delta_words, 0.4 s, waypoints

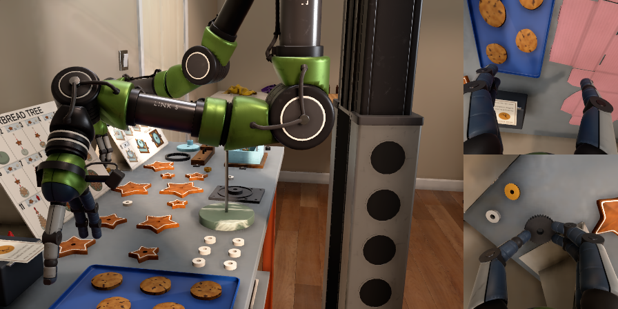R -424 390 1431, 0 100 0, 78 0 -63, 32, tips 0 -25 145, 12 25 147, -12 25 147. L -242 319 655, 0 100 0, -8 0 -100, 126, tips 0 75 145, 12 -74 147, -12 -74 147. Base. Camera 1302, 0 25 97, 100 -1 0

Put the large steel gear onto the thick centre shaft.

R right 24 up 36 away 12 cw 3 close 15t500507498i500495499m500495499 Lm500500500 B500500500
